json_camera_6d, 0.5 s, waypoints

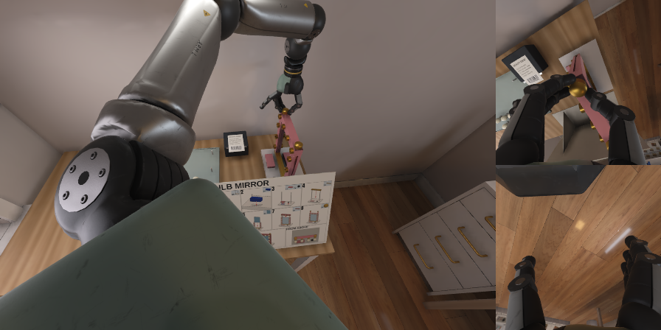R 263 923 700, 8 67 74, 73 -54 42, 126, tips 0 -79 143, 23 77 145, 0 78 144, -23 78 145. L 150 -219 758, 0 61 79, 91 32 -25, 20, tips 0 19 145, 23 -13 146, 0 -19 146, -23 -92 137. Base. Head 49 53. Camera 1526, 0 -60 -80
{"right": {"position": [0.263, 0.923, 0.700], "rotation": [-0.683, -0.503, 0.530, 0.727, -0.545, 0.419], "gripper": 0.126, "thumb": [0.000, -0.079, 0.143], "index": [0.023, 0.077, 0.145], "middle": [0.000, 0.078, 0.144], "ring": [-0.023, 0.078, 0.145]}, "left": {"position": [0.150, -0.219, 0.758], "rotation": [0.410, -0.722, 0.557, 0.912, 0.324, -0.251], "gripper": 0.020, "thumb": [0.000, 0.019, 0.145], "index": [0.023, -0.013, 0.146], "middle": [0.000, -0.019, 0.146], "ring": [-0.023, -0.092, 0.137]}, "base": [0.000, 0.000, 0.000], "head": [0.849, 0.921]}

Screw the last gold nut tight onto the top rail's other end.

{"right": {"position": [0.262, 0.922, 0.699], "rotation": [-0.682, -0.502, 0.531, 0.727, -0.545, 0.419], "gripper": 0.126, "thumb": [0.000, -0.080, 0.143], "index": [0.023, 0.077, 0.145], "middle": [0.000, 0.078, 0.144], "ring": [-0.023, 0.078, 0.144]}, "left": {"position": [0.148, -0.221, 0.759], "rotation": [0.781, -0.494, 0.382, 0.624, 0.622, -0.473], "gripper": 0.005, "thumb": [0.000, 0.008, 0.141], "index": [0.023, -0.006, 0.143], "middle": [0.000, -0.011, 0.144], "ring": [-0.023, -0.081, 0.144]}, "base": [0.000, 0.000, 0.001], "head": [0.847, 0.921]}
